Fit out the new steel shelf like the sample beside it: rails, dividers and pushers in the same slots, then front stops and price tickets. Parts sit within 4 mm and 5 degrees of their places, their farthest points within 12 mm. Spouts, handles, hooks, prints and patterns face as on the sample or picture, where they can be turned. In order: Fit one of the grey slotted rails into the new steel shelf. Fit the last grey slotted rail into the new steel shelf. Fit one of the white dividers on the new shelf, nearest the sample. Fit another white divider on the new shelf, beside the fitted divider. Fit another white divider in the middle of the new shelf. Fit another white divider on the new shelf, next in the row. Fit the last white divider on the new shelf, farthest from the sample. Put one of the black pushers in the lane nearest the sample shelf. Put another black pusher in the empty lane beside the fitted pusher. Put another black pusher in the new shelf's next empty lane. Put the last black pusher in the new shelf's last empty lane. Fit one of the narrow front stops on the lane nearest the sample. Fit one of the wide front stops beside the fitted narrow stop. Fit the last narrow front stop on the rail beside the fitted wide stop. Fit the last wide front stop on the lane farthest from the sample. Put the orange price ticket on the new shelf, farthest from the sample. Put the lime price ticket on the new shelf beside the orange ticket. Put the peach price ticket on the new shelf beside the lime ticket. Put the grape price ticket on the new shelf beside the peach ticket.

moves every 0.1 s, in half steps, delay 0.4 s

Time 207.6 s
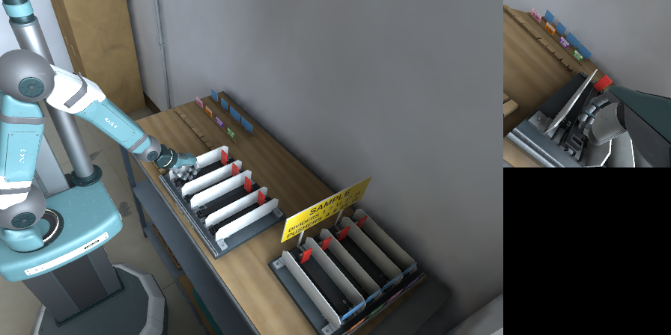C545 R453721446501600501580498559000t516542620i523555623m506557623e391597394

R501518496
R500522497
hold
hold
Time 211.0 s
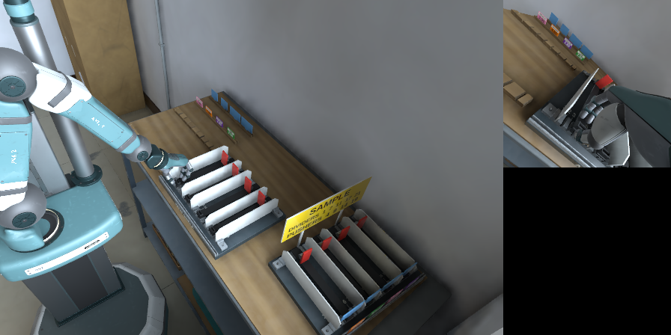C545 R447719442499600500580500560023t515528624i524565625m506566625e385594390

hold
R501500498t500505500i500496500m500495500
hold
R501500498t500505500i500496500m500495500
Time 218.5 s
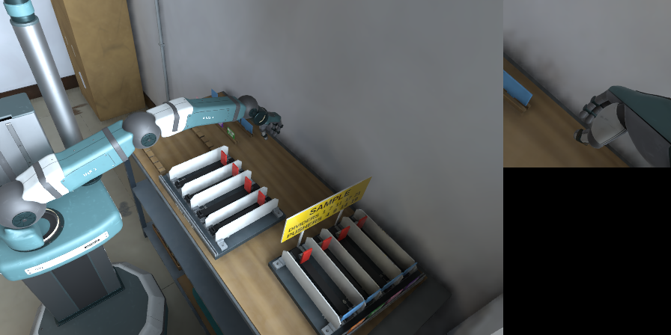C545 R526714502509599508580488559022t515528625i524565626m507565625e429653427

B435500501
B432500502
B431500502
B432500502
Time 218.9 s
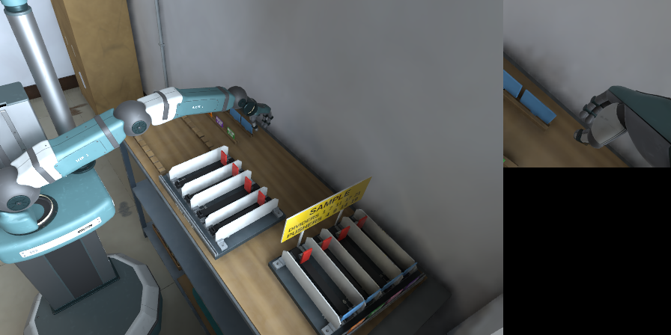C545 R514714518509599508580488559022t515528625i524565626m507565625e416653444

B434500501
B439500501
B445500501
B453500501
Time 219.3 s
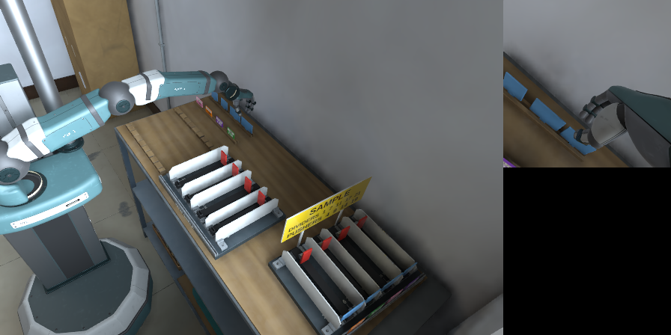C545 R496714542510599508579488560022t515528625i524565626m507565625e399653467

B463500501
B474500501
B485500500
hold
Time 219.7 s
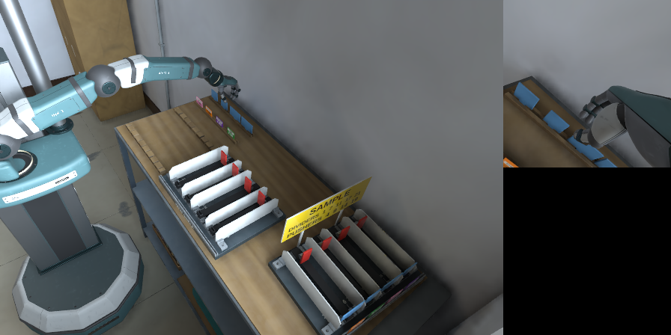C545 R483714560510599508579488560022t515528625i524565626m507565625e387653482

hold
hold
hold
hold
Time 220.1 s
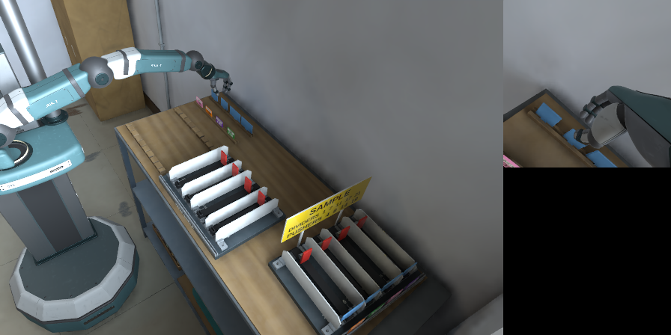C545 R475714570510599508579488560022t515528625i524565626m507565625e380653492

hold
hold
hold
R513518484498502499500t500502500i500498500m500499500
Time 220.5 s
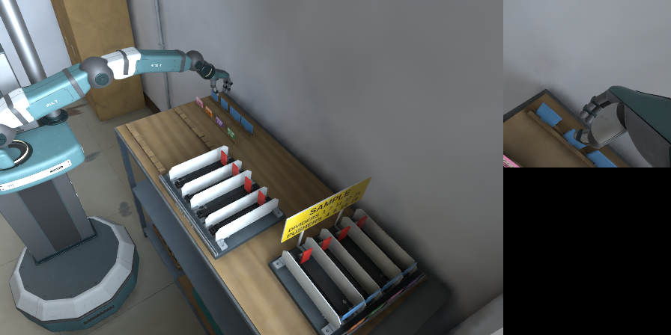C545 R475714569510599508579488560022t515528625i524565626m507565625e380653492

R523538472t501506498i499496499m500498499
R520552475498502499500t500503500i500497500m500497500
R507550488t500506498i500497499m500498499
R501532496t501511497i499495498m499495498
Rt500501500i500499500m500499500
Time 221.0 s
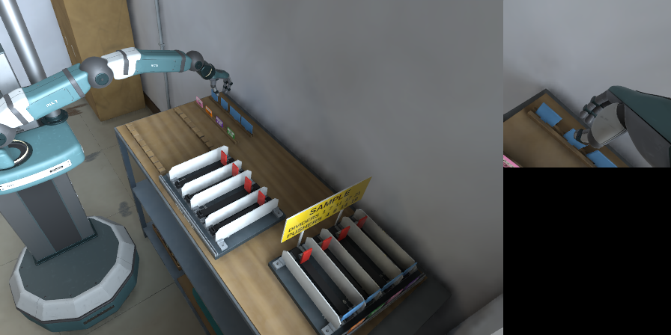C545 R476715568510599507579488560021t515529625i524565626m507565625e380653492

Rt500504499i500497500m500498500
Rt499493502i501504501m500503502
Ri500502500m500501501
Ri500502501
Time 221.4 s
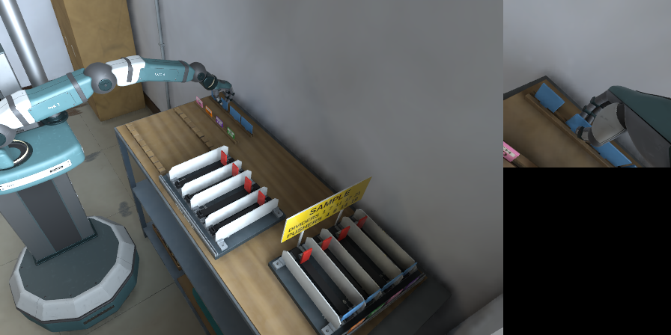C545 R478724565510599506580488559009t516536623i523560624m506561624e382657491

hold
hold
Rt500504500i500494500m500495500
hold
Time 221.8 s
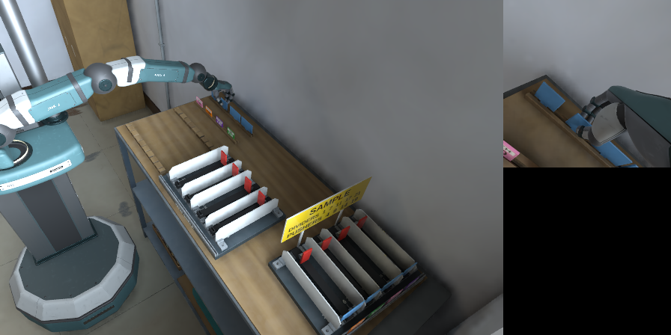C545 R479724565510599506580488559013t515534624i524561625m506562625e382657491

R500500500t500504500i500493499m500495500
Rt500504500i500493499m500495500
Rt500504500m500495500
Rt500504500m500495500
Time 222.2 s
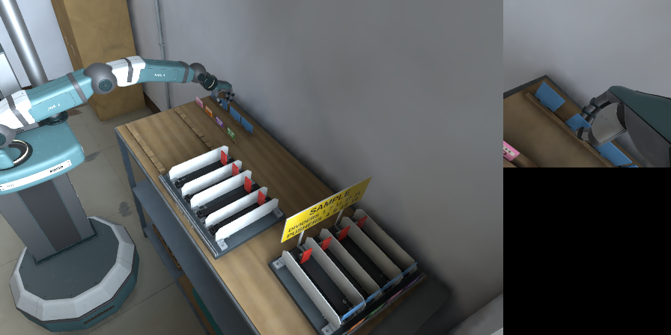C545 R479724565510599506580488559010t515534624i524559626m506559625e382657491

Rt500503499i499499499m500499499
Rt501509496i498496498m499497497
Rt502515494i498493497m499495496
Rt502515494m499494496
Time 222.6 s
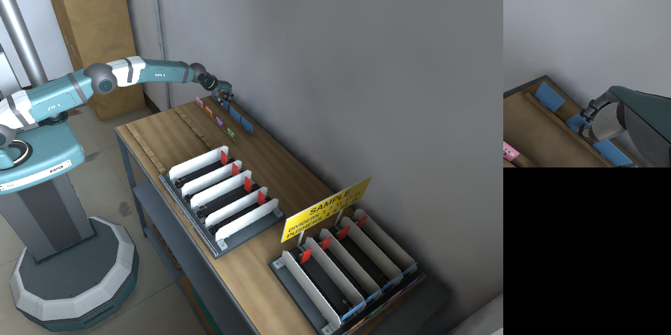C545 R479724565510599506580488559000t515537625i524552625m507553626e382657491

Ri498492497m500494497
hold
hold
R498464499
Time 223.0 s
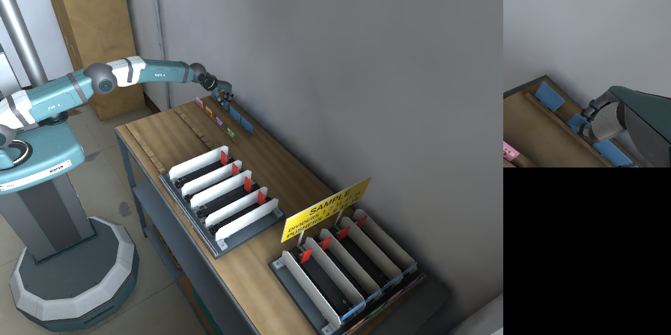C545 R479724565510599506580488559000t515539623i523552625m506553624e382657491

R494432495
R469418478
R443430459
R422446444
R411466438
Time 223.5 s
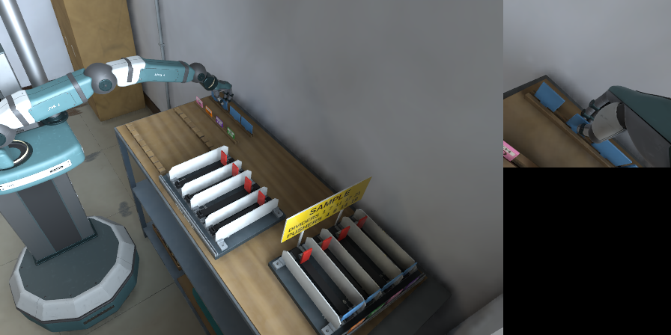C545 R479720565511599507580488559000t515539623i523552625m507553624e381653490

R408482436
R406488434
R406492434499500504500
R405492436
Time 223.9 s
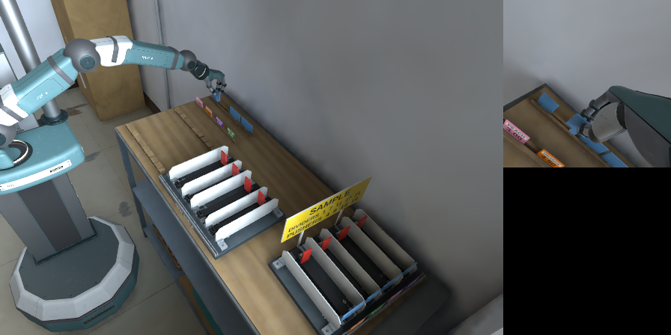C545 R469708558511599507580487559000t515539623i523552625m507553624e374632485

R407492437
R407490437
R408490436
R408492436497500503500
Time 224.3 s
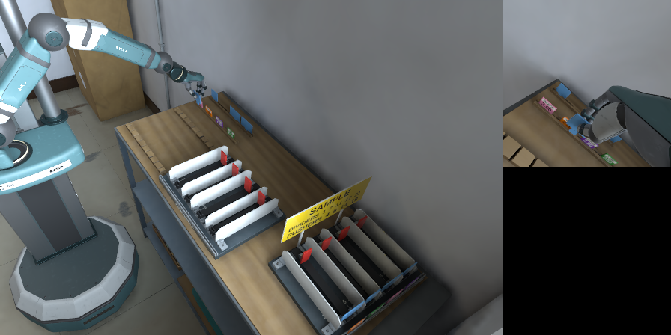C545 R449705545511599507580487559000t515539623i523552625m507553624e361612476

R407492437
R407492437499500504500
R407490437
R410490440
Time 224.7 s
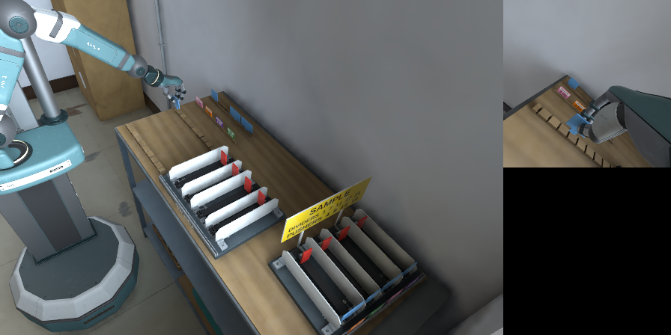C545 R430703532510599507580488559000t515539623i523552625m507553624e347600466

R420492446
R434494457
R463498475
R486500491
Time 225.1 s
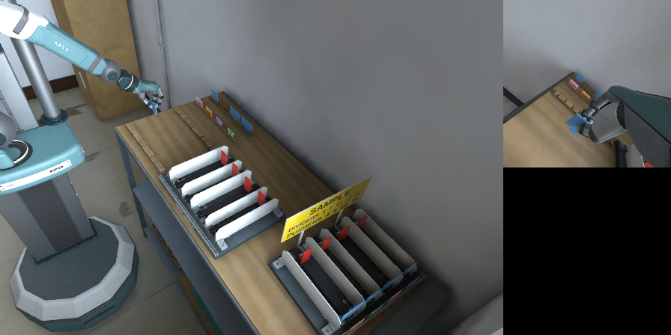C545 R410701518509599507580489559000t515539623i523552625m507553624e332593455

hold
R500500503499500502500
hold
Rt501513495m499495498
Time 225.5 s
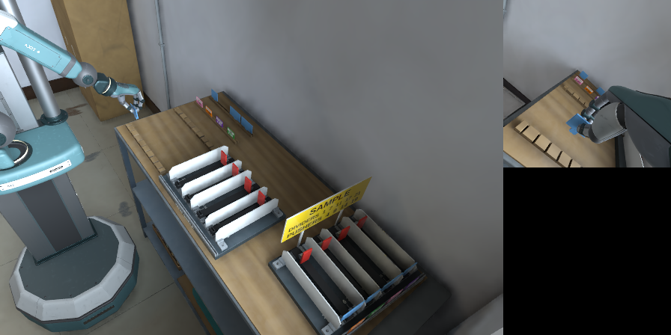C545 R397699509508599507580489559000t515539623i523552625m507553624e320590446

hold
hold
B503500500
B511500499
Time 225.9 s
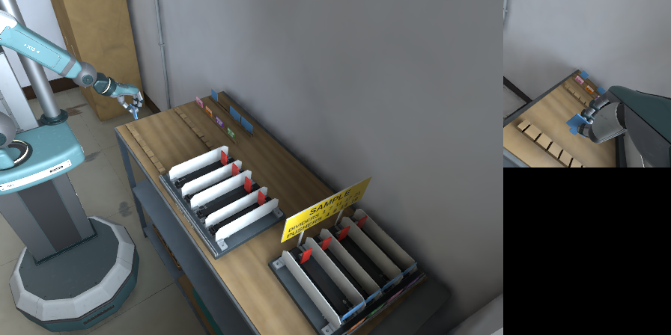C545 R397700509507600507580490559000t515539623i523552625m507553624e320590446

B523500498
B536500497
B547500496
B555500495
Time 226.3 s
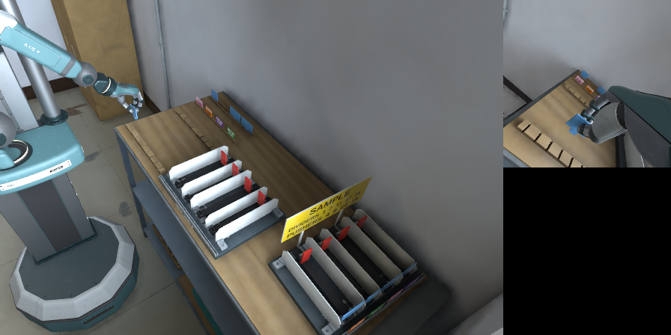C545 R397700509507600507580490559000t515539623i523552625m506553625e321590446

B562500494
B566499493
B567499493
B566500495
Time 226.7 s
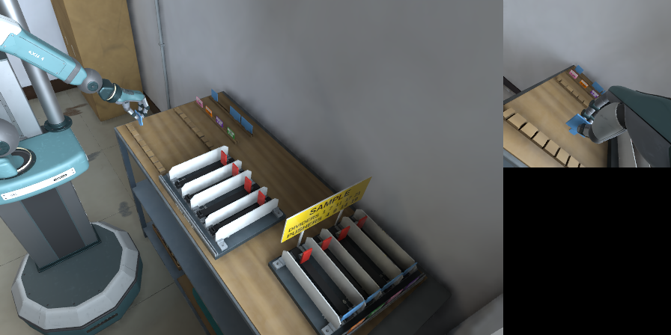C545 R407700496507600507580490559000t515539623i523552625m506553625e332590431

B563500497
B556500495
B548500495
B538500497
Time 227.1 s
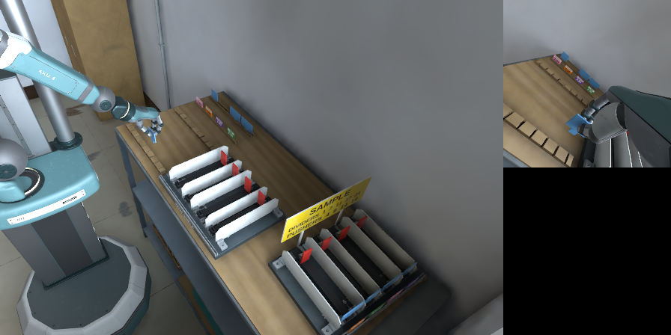C545 R423700474507600507582490557000t514539623i523552625m506553625e345590414

B526500498
B514500498
B508500499
B512500501
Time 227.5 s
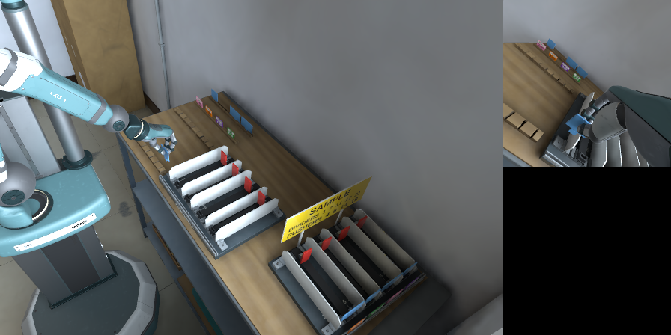C545 R437700454507600507582490556000t514539623i523552625m506553625e358590394

B524500502
B538500502
B549500502
B557500502
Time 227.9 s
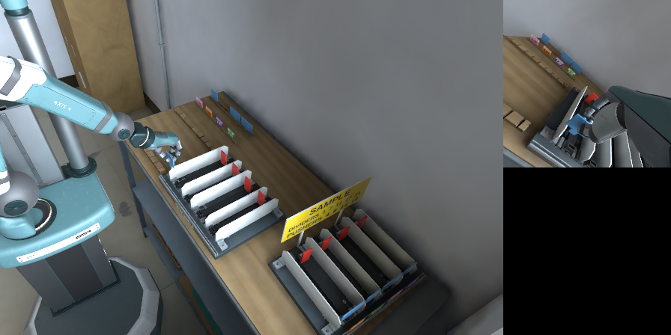C545 R442700447508600506582490556000t514539623i523552625m506553625e364590386

B563500503
B567500503
B567500503
B564500503
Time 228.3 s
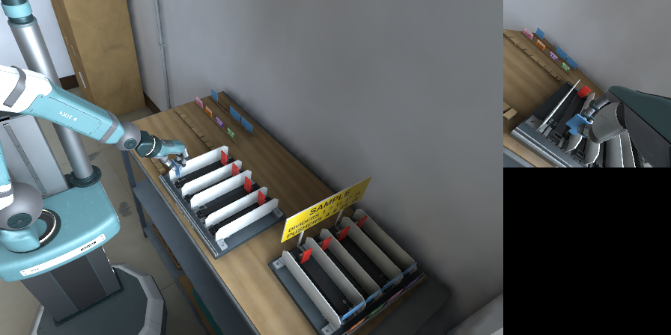C545 R450700436508600506582490556000t514539623i523552625m506553625e371590376

B560500503
B553500502
B544500502
B532500501
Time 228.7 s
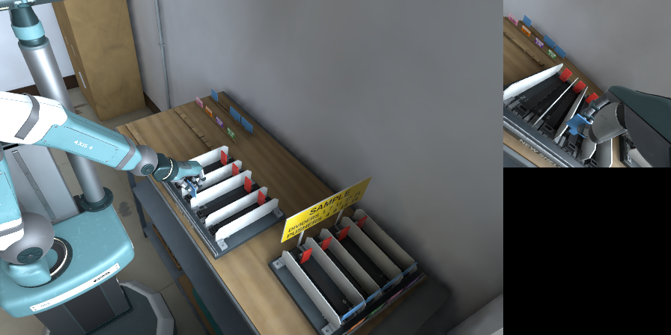C545 R465700414507600507582490557000t514539623i523552625m506553625e387590354

B520500501
hold
hold
hold
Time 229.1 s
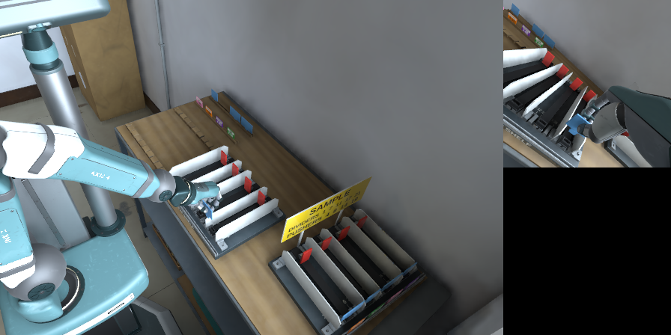C545 R478700397507600507581490557000t514539623i523552625m506553625e400590336

hold
hold
hold
hold
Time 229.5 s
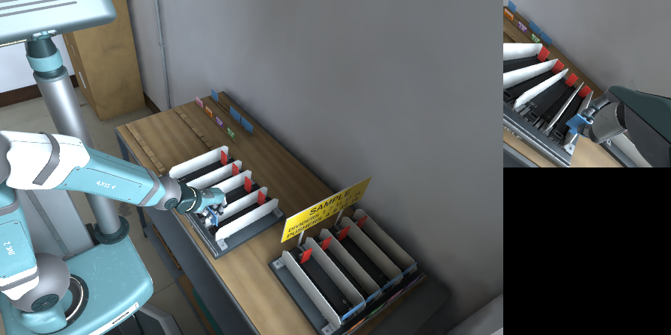C545 R480700393507600507581490558000t514539623i523552625m506553625e403590332

hold
hold
R498520509504502501500
R499542517506504502500
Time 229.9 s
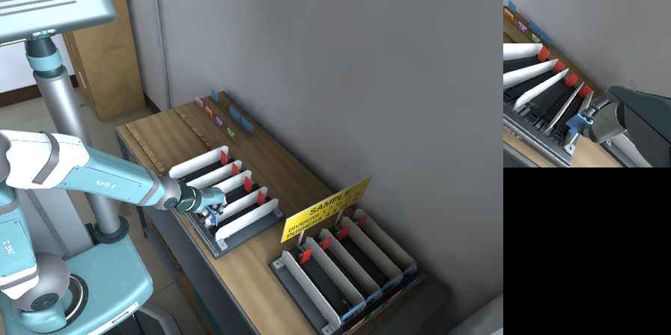C545 R481700393507600507581490557000t514539623i523552625m506553625e403590332

R500552513t500513496
R501548506
R497528500
hold
R500500500
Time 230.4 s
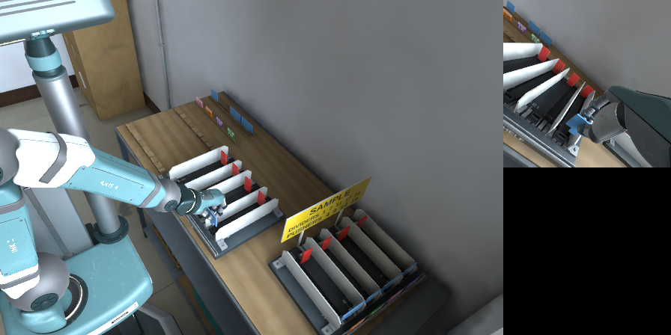C545 R480704395507599509582489556000t514539623i523552625m506553625e406591335

R500500500
hold
hold
hold
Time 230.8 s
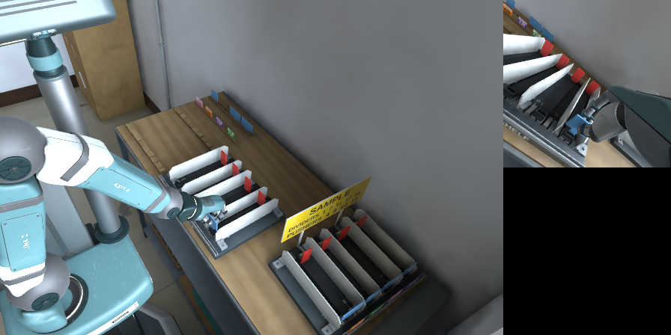C545 R480710396506599509582490556000t514539624i523552625m506553625e411592339

R501504498502504501500
R504508498504506501500
R501508498
R500508500
R500508500
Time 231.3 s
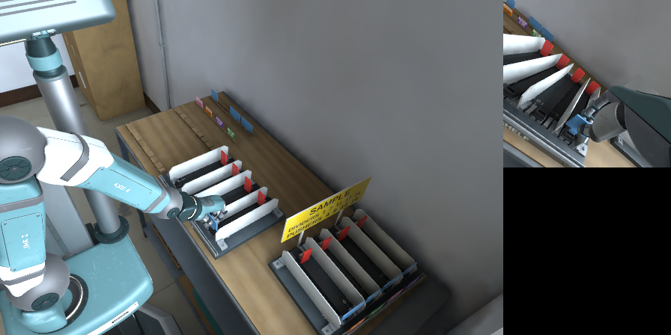C545 R480710396506599509582489556000t514539624i523552625m506553625e412592339

R500512500
R498516499499500502500
R496520499
R496524499
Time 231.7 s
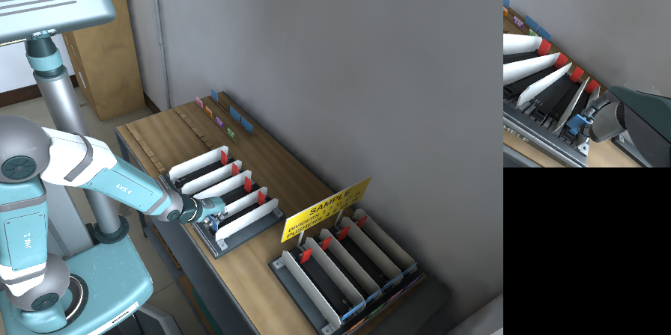C545 R481712396506599511584489554000t514539624i523552625m506553625e413592340

R499518502t503513495
hold
R498508499
hold
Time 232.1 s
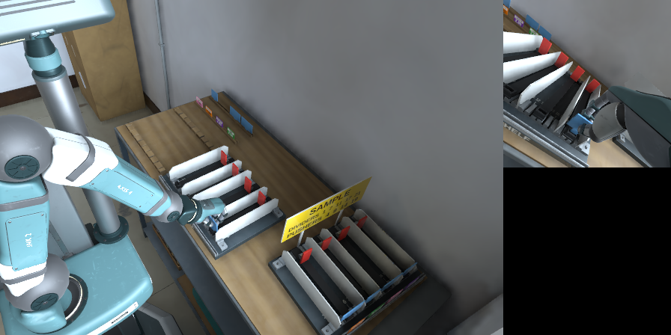C545 R481713395506599511584489554000t513540624i523552625m506553625e414593341

hold
hold
R500508500t504520492i498489495m499490495
Rt505523490i497487494m499489494
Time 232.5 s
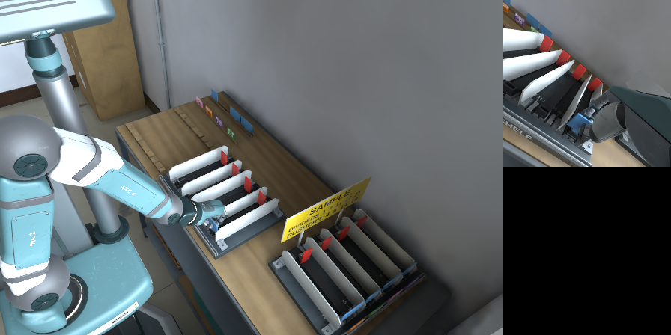C545 R480715396506599511584489554000t513540623i523552625m506553625e416593342

R498510499t505524489i497487494m499488494
R498510499m500488494
Ri497487494
hold
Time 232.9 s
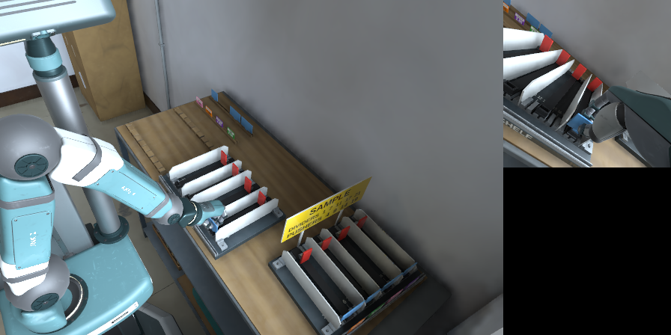C545 R480715396506599511584489554000t513540623i523551625m506553625e416593342

hold
hold
hold
R498506499t502512495i499493497m499494497
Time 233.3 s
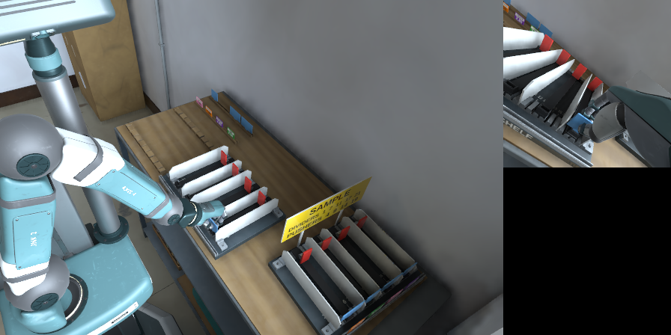C545 R481716396506599511584489554000t514540623i524551625m506553625e416594342

R500504500t500499500i500499500m500499500
R500502500t500498500i500502500m500502500
R500494500t500497500i500504500m500504500
R498466499t501494500i501510500m500508500
R503436503t501493500i500509500
R525430520t501496500i500506500
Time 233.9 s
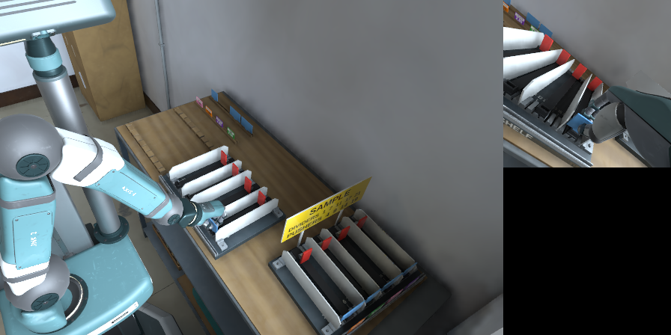C545 R481716396506599511584489554000t513538623i524552625m507553625e416594342

R553446540t501499500
R577474557t501501501m499500500
R588492566
R591500569
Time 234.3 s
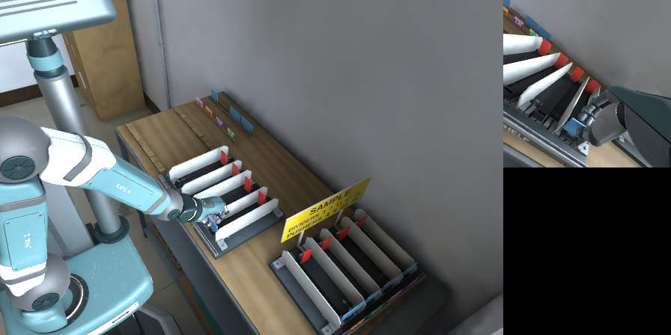C545 R481709396506599511584489554012t514533623i524560625m507560625e411592338

R593502570
R591502569
R591502569
R591504569
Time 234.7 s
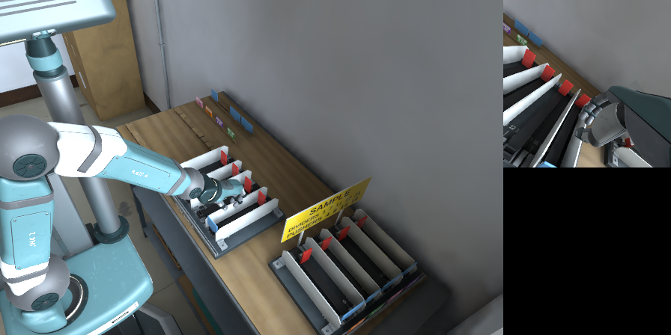C545 R495702406505599510584490554015t515532624i524562625m506562625e417594343

R592510567
R592514567501498496500
R592518567501496493500
R591524566501496493500
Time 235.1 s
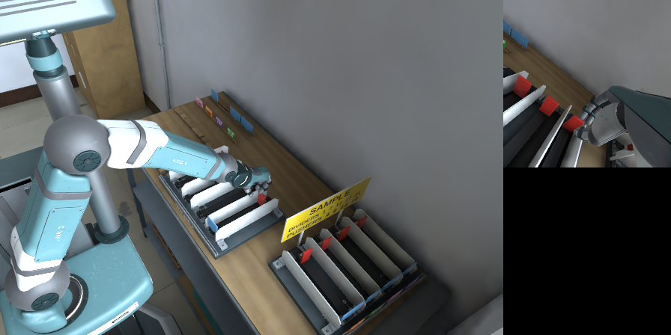C545 R514702420505599510584490554014t515532624i524562625m506562625e431602353

R589530565501496493500
R589532565501496493500
R588532563501496493500
R578530556501496493500
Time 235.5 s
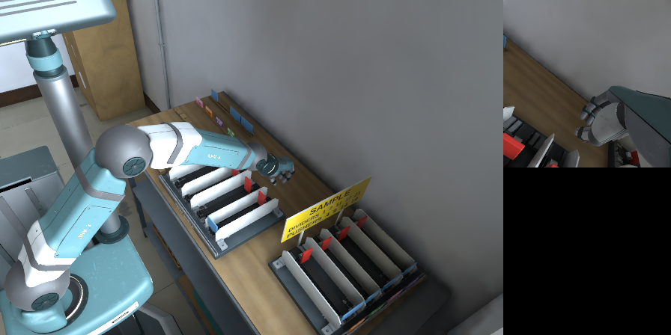C545 R533705434507599510583489555014t515532624i524562625m506562625e445615363

R562526545501496493500
R535514526
hold
R502498501
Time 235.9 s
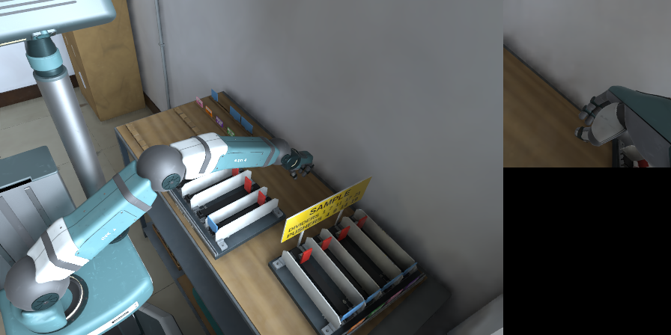C545 R554711449510599509581486558014t515532624i524562625m506562625e460643375

hold
hold
hold
B495500500
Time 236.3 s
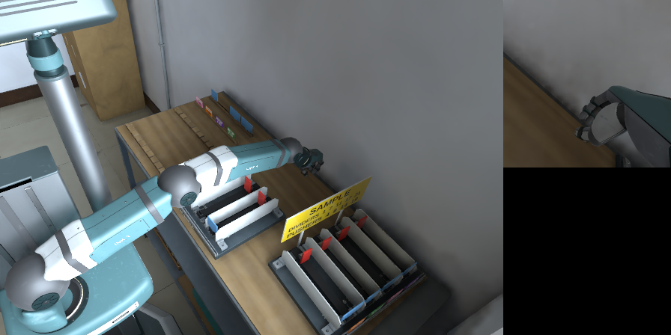C545 R560714454512599509579485559014t515532624i524562625m506562625e463652377

B486500500
R499500502 B474500500
B464500499
B455500499
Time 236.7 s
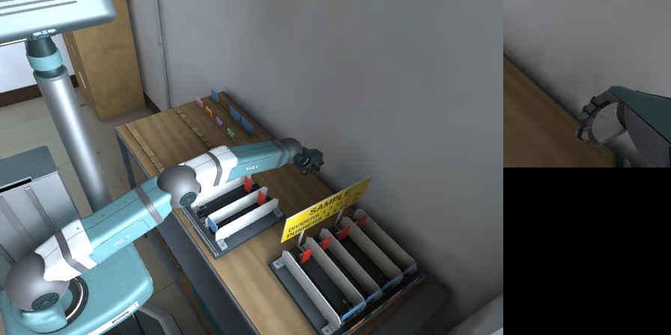C545 R560714454513599510579484559014t515532624i524562625m506562625e463652377

B448500499
B441500499
B435500498
B431500498
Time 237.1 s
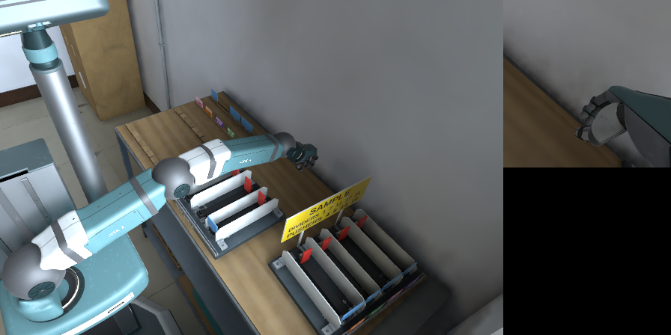C545 R555714461513599510579484559014t515532624i524562625m506562625e457652384

B429500498
B429500499
B431500499
B434500499
